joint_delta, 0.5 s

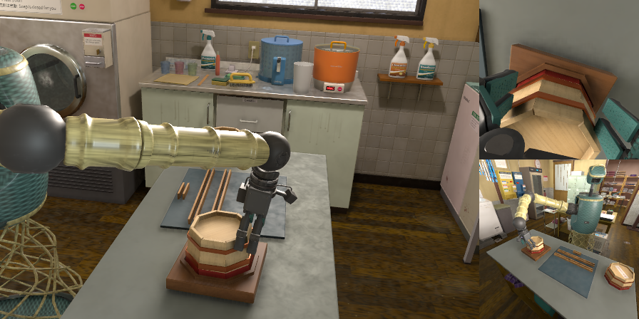R joints 132 62 38 93 -65 -82 45, 708 -524 113, -14 7 -99, -44 -90 -1, 112. Torso joints 540. Camera 428 -1408 724, 25 88 -40, 97 -25 4

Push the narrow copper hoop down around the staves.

R487496507488498501494500 T499
